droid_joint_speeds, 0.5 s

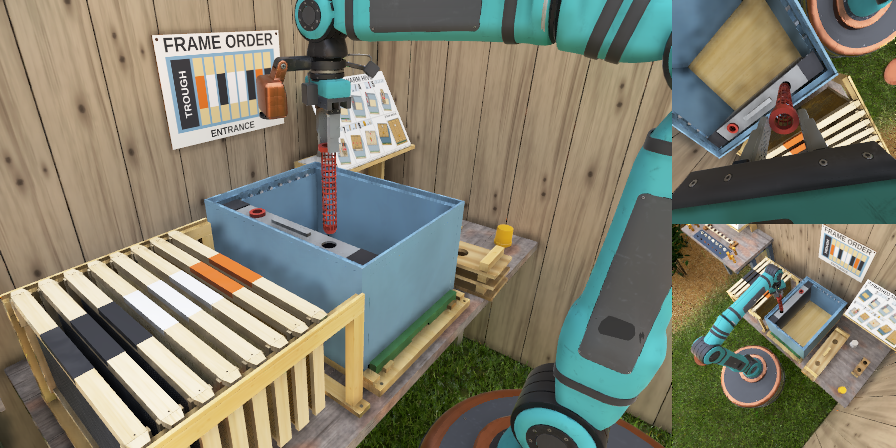R joints 3 -9 100 0 89 -60, 559 -27 494, 0 0 -100, -84 54 0, 39. Base. Camera 95 644 716, 50 -75 -44, -83 -55 -1

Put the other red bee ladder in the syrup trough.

[-0.01, 0.00, 0.02, 0.00, -0.02, 0.01, 0.69, 0.000, 0.000, 0.000]
